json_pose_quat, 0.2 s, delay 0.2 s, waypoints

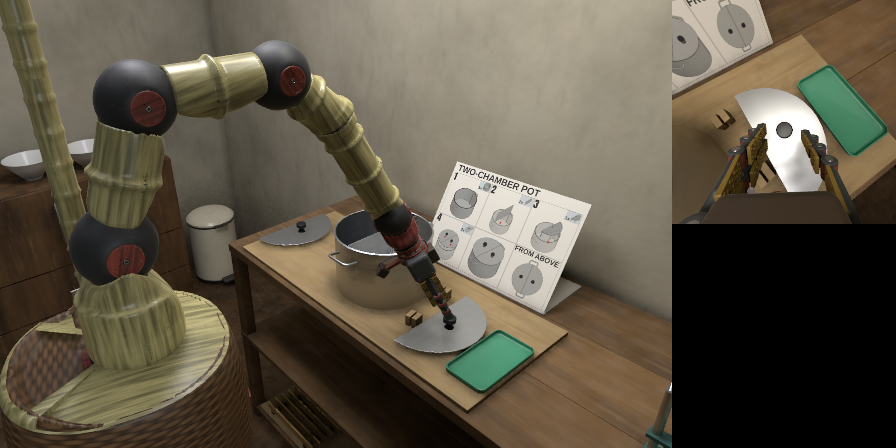R 700 54 93, 44 -13 -89, -28 -96 0, 55. Base. Camera 51 -800 860, 36 81 -46, 91 -42 -3
{"arm": {"position": [0.700, 0.054, 0.093], "rotation": [0.034, 0.963, -0.135, 0.233], "gripper": 0.055}, "base": [0.000, 0.000, 0.000]}

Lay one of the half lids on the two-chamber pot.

{"arm": {"position": [0.714, 0.048, 0.063], "rotation": [0.032, 0.963, -0.132, 0.233]}, "base": [-0.001, 0.000, 0.000]}
